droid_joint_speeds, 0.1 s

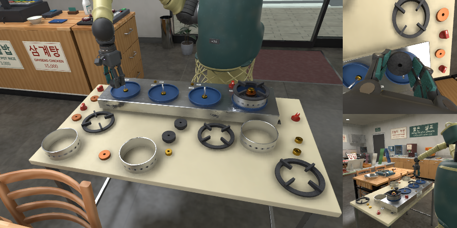R joints 139 35 28 103 -53 -60 51, 746 -280 171, 1 0 -100, -26 -97 0, 55. Torso joints 525. Base. Camera 1388 390 665, -67 -40 -62, -47 88 -6

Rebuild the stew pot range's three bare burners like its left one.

[0.19, 0.07, -0.08, 0.21, -0.02, 0.01, 0.05, 0.60, 0.000, 0.000, 0.000, 0.00]
